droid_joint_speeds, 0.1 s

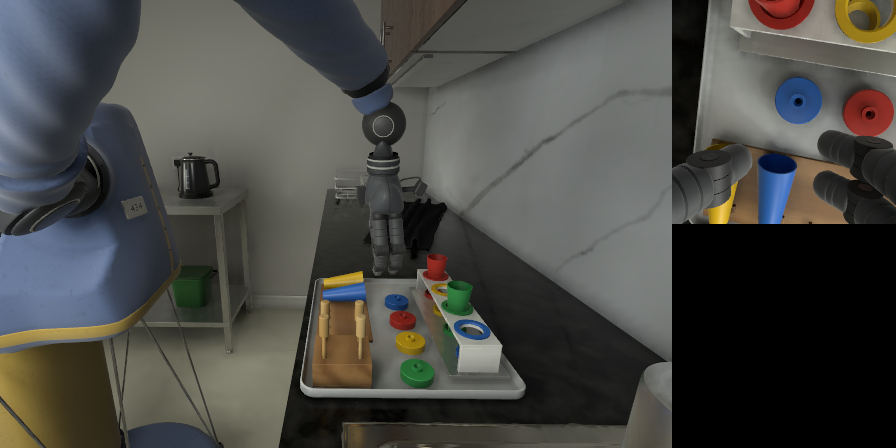R joints 129 42 -118 118 -68 23 -105, 682 -186 971, 5 12 -99, 1 -99 -12, 43, tips 0 -34 177, 15 32 178, -15 32 178. Torso joints 529. Base. Camera 525 -839 1219, 9 96 -26, 100 -9 1

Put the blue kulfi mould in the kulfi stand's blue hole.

[-0.16, -0.15, -0.06, -0.31, -0.16, 0.57, -0.07, 0.72, 0.000, 0.000, 0.000, 0.000, 0.000, 0.000, 0.000, 0.000, 0.000, 0.002, 0.000, 0.000, 0.00]
